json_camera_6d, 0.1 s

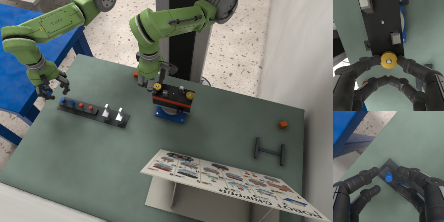R -411 -76 870, 0 48 88, 88 -42 22, 29, tips 19 -23 146, 18 22 146, -18 22 147, -18 -23 147. L -48 -96 822, 1 48 88, -47 78 -42, 22, tips 19 19 147, 18 -19 146, -18 -6 141, -18 6 141. Base. Camera 1603, -1 -48 -88
{"right": {"position": [-0.411, -0.076, 0.870], "rotation": [-0.473, -0.771, 0.426, 0.881, -0.416, 0.225], "gripper": 0.029, "thumb": [0.019, -0.023, 0.146], "index": [0.018, 0.022, 0.146], "middle": [-0.018, 0.022, 0.147], "ring": [-0.018, -0.023, 0.147]}, "left": {"position": [-0.048, -0.096, 0.822], "rotation": [0.884, 0.409, -0.228, -0.468, 0.779, -0.418], "gripper": 0.022, "thumb": [0.019, 0.019, 0.147], "index": [0.018, -0.019, 0.146], "middle": [-0.018, -0.006, 0.141], "ring": [-0.018, 0.006, 0.141]}, "base": [0.000, 0.000, 0.000]}

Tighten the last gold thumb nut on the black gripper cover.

{"right": {"position": [-0.412, -0.076, 0.869], "rotation": [-0.473, -0.771, 0.426, 0.881, -0.415, 0.226], "gripper": 0.029, "thumb": [0.018, -0.023, 0.146], "index": [0.018, 0.023, 0.146], "middle": [-0.018, 0.023, 0.146], "ring": [-0.018, -0.023, 0.146]}, "left": {"position": [-0.042, -0.101, 0.824], "rotation": [0.542, 0.736, -0.406, -0.840, 0.480, -0.251], "gripper": 0.008, "thumb": [0.019, 0.002, 0.140], "index": [0.018, 0.004, 0.137], "middle": [-0.018, 0.002, 0.139], "ring": [-0.018, -0.003, 0.138]}, "base": [0.000, 0.000, 0.000]}
